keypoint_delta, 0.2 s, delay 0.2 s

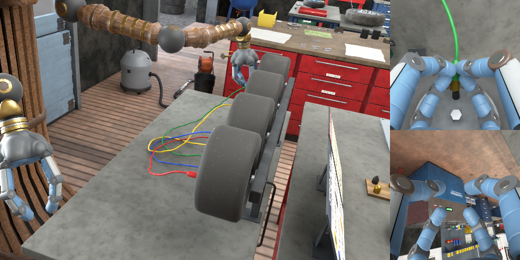R -298 576 632, 39 78 -49, 85 -51 -14, 47, tips 0 -33 179, 33 0 179, 0 33 179, -33 0 179. L 315 621 1680, 21 98 -7, -41 15 90, 11, tips 0 15 172, 11 0 170, 5 -16 173, -17 5 174. Base. Camera 829, 5 47 88, 100 -10 0

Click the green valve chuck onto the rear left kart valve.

R500500500504498499497502501t500500500i500500500m500500500r500500500 L502500499504498491495501510t500492495i488499491m495520486r522495485 B500500500
